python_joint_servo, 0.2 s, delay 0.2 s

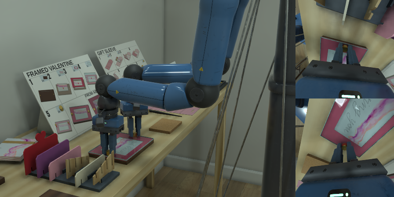R joints -32 5 87 0 -92 84, 410 -11 834, 0 0 -100, 79 61 0, 17. L joints -7 0 93 0 -93 -85, 432 172 833, 0 0 -100, 100 -3 0, 17. Torso joints 777. Base. Camera -93 1279 1371, 32 -91 -28, -94 -33 0
right.servo_j([-0.555, 0.091, 1.513, 0.000, -1.603, 1.470])
right.gripper.move(0.017)
left.servo_j([-0.124, -0.005, 1.622, -0.002, -1.617, -1.475])
left.gripper.move(0.017)
torso.move(0.777)
base.move(0.000, 0.000, 0.000)

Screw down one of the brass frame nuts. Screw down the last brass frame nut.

right.servo_j([-0.555, 0.092, 1.512, -0.001, -1.603, 1.815])
right.gripper.move(0.010)
left.servo_j([-0.124, -0.004, 1.621, -0.002, -1.616, -1.475])
left.gripper.move(0.010)
